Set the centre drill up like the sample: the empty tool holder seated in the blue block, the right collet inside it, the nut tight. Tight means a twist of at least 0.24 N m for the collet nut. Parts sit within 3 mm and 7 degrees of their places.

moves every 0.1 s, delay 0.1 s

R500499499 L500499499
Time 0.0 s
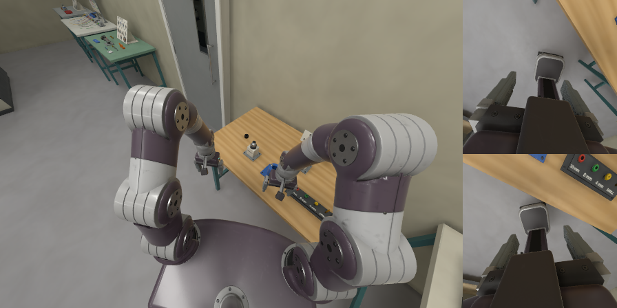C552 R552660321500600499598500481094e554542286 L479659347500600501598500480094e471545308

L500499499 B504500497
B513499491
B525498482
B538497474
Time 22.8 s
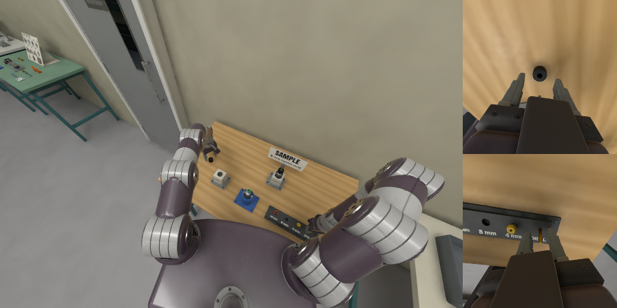C553 R601709290500600500598500481020e606582293 L468709404500600500583501555060e466609349

hold
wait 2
R499489499
R496479500
R483472507
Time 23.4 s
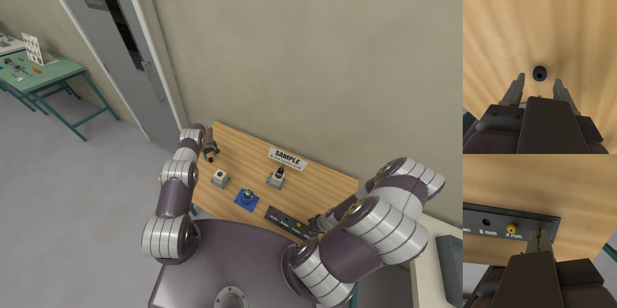C553 R601706290500600500598500481007e603578292 L468709404499600500583501555060e466609349

R469470516
R460474522
R455479525
R452481526
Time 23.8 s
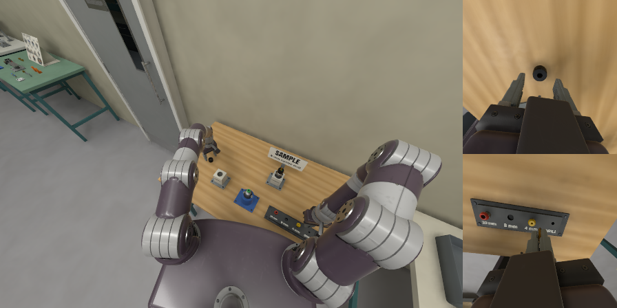C552 R590696296501600500598499481007e591569298 L468708405499600500583501555060e466609349

R452481525
R453482525
R454482524
R455482525
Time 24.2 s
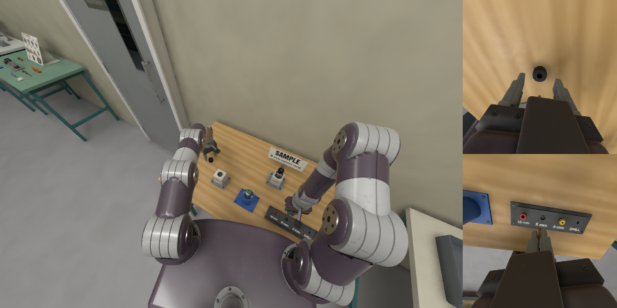C553 R571689307501600500598499481007e569561303 L468709404500600500583501555060e466609349

R457483524
R456481526
R454481526
R454482524
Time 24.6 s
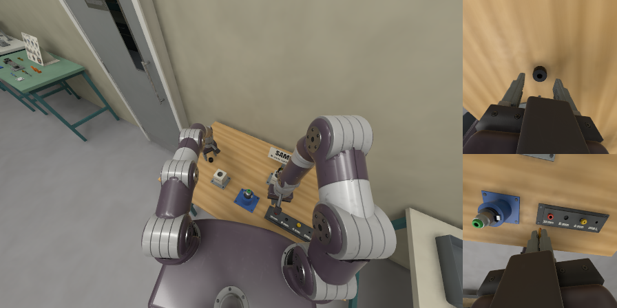C553 R550680319501600500598499481007e549554301 L468709404500600500583501555060e466609349

R457483523
R463486520
R468489517
R475494513
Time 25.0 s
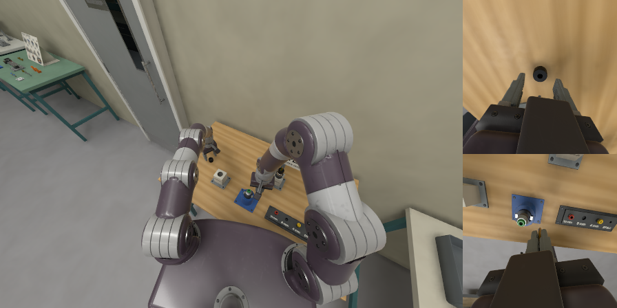C553 R535675328501600500598499481007e542553300 L468709404500600500583501555060e467609349

R482499510
R490503506
R496504502
R499503500
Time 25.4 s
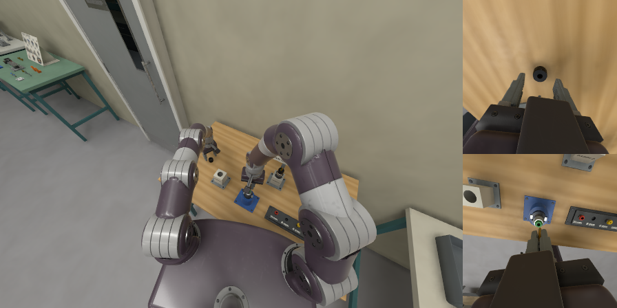C553 R527674332500600499598499481007e538555301 L468709404500600500583501555060e467609349

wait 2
R501499498
hold
R501500499
R501503499
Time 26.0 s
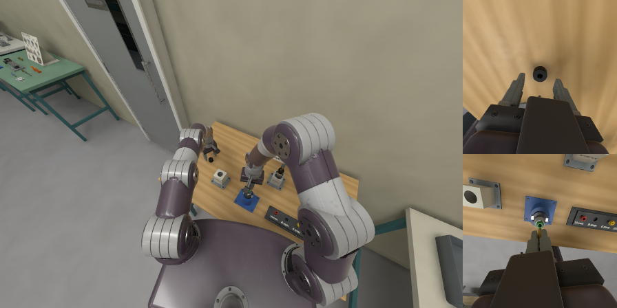C553 R526675333500600500598500481007e538556301 L468709404500600500583501555060e466609349

R501506499
R500506499
R500506499
R500506498
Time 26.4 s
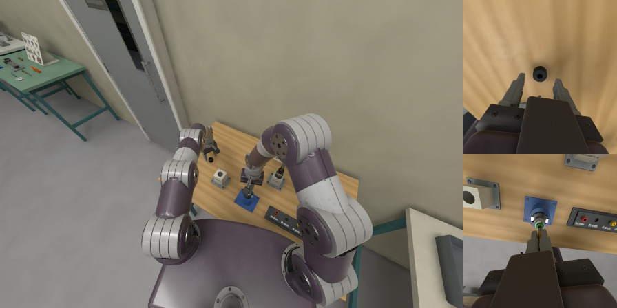C553 R526677333500600500598500481007e537557303 L468709404500600500583501555060e466609349

R501507498
R501508499
R501510499
R500511499
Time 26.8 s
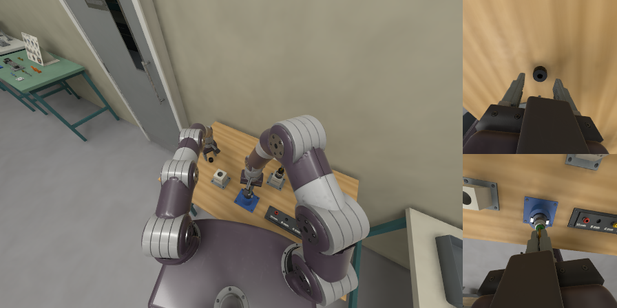C553 R526681333500600500598500481007e536560305 L468709404500600500583501555060e466609349

R500510499
R501507499
R501505499
hold
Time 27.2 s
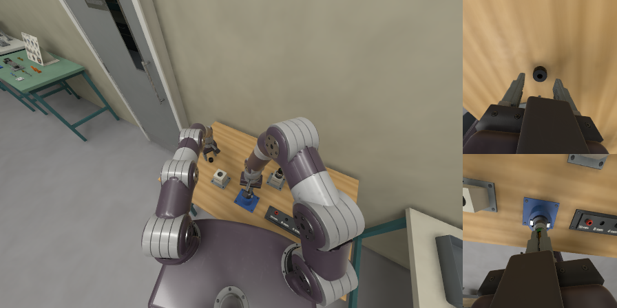C553 R526685333500600500598500481007e535563307 L468709404500600500583501555060e466609349

hold
hold
L500507500
L499515500
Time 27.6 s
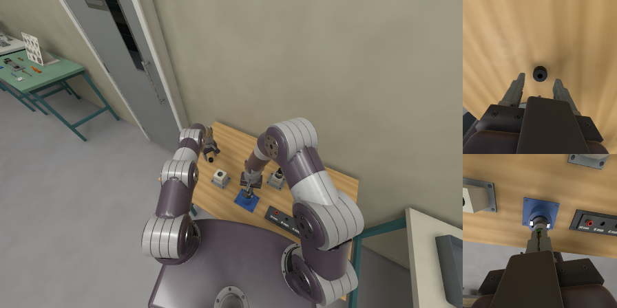C553 R526685333500600500598500481007e535563307 L468709404500600500583501555060e466609349

L499518499
L500517499
L501512498
L501507499
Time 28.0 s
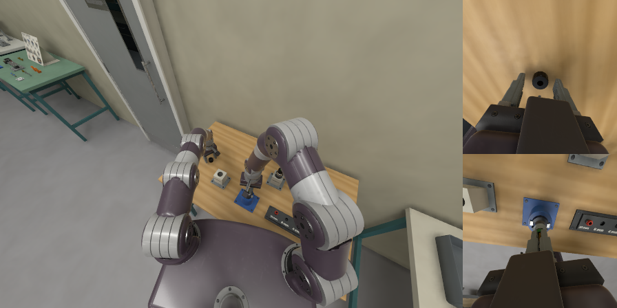C553 R526685333500600500598500481007e535563307 L468716405500600499583501555060e466617349

hold
hold
hold
L501499499500499500460
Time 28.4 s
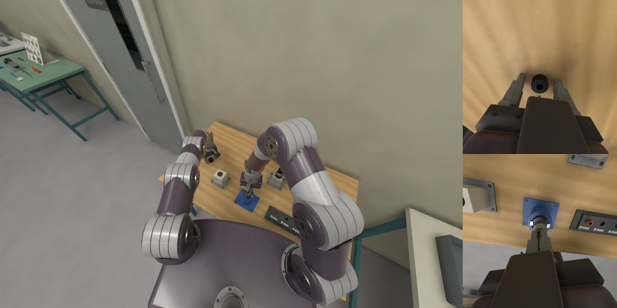C553 R526685333500600500598500481007e535563307 L468718405500600500583501555060e466619349

L501499499500499500460
L500499498501500500460
L500499498501500500490
L500499499500500500490
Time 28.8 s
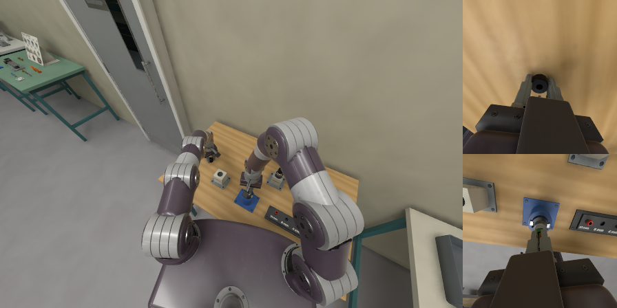C553 R526685333500600500598500481007e535563307 L468718405500600500583500556032e466619349

L501499499500500500490
hold
hold
hold
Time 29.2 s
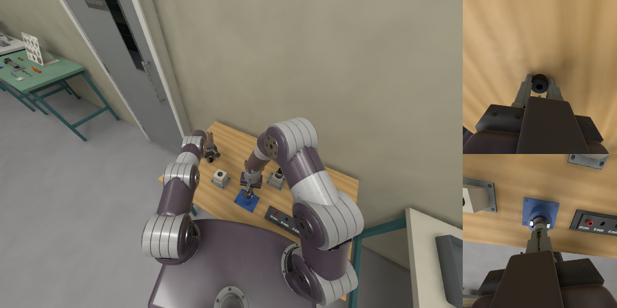C553 R526685333500600500598500481007e535563307 L468718405500600500583500556032e466619349

hold
hold
R500501498500500500523
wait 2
R501499499
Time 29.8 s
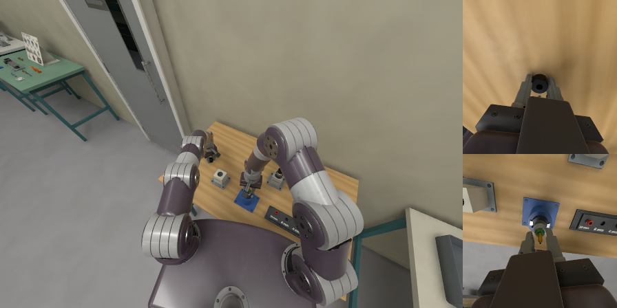C553 R526686333500600500598500481030e535563307 L468718404500600500583500556032e466619349

R501493499 L500493499500497500500
R501484499 L500483499500492500500
R506476497 L502469498500487500500
R516471495 L504454495500483500500
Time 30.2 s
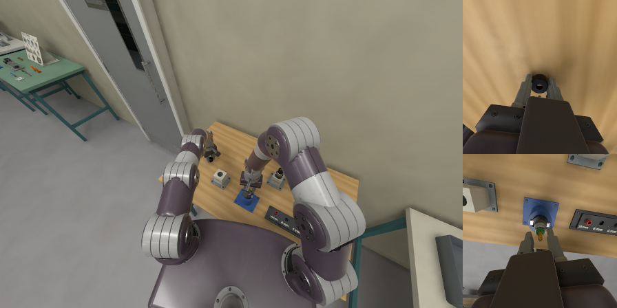C553 R526683333500600500598500481030e536561305 L468715404500600500580500560032e466615349

R528477493 L511450486499481500500
R539490491 L520455475499481500500
R547500489 L528466466499480501500
R552505489 L533476460499480501500
